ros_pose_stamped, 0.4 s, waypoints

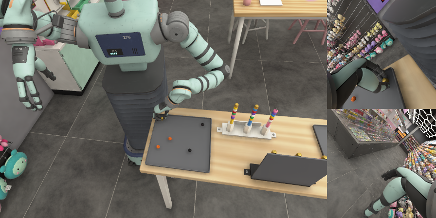R 527 -85 1250, 0 0 -100, 100 0 0, 81, tips 13 -10 103, 18 89 104, 3 90 105. L 306 155 819, -1 0 -100, -19 98 0, 9, tips 13 -27 105, 20 -48 106, 5 -48 105. Base. Camera 866 248 1592, -62 -9 -78, -3 100 -9
right_pose: {position: {x: 0.5273, y: -0.0846, z: 1.2504}, orientation: {x: -0.707, y: -0.707, z: -0.001, w: 0.001}}
right_gripper: {position: 0.0806}
right_thumb: {thumb_x: 0.0126, thumb_y: -0.0103, thumb_z: 0.1033}
right_index: {index_x: 0.0178, index_y: 0.0890, index_z: 0.1043}
right_middle: {middle_x: 0.0034, middle_y: 0.0896, middle_z: 0.1053}
left_pose: {position: {x: 0.3060, y: 0.1553, z: 0.8193}, orientation: {x: 0.097, y: -0.995, z: -0.001, w: 0.003}}
left_gripper: {position: 0.0091}
left_thumb: {thumb_x: 0.0127, thumb_y: -0.0265, thumb_z: 0.1048}
left_index: {index_x: 0.0202, index_y: -0.0482, index_z: 0.1058}
left_middle: {middle_x: 0.0054, middle_y: -0.0483, middle_z: 0.1052}
base: {forward: 0.0000, left: 0.0000, turn_left: 0.000}

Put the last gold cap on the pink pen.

right_pose: {position: {x: 0.5267, y: -0.0839, z: 1.2507}, orientation: {x: -0.707, y: -0.707, z: 0.001, w: 0.000}}
left_pose: {position: {x: 0.3085, y: 0.1583, z: 0.8345}, orientation: {x: 0.097, y: -0.995, z: -0.001, w: 0.004}}
left_gripper: {position: 0.0000}
left_thumb: {thumb_x: 0.0127, thumb_y: -0.0324, thumb_z: 0.1028}
left_index: {index_x: 0.0198, index_y: -0.0448, index_z: 0.1041}
left_middle: {middle_x: 0.0054, middle_y: -0.0478, middle_z: 0.1044}
base: {forward: 0.0003, left: -0.0002, turn_left: 0.001}
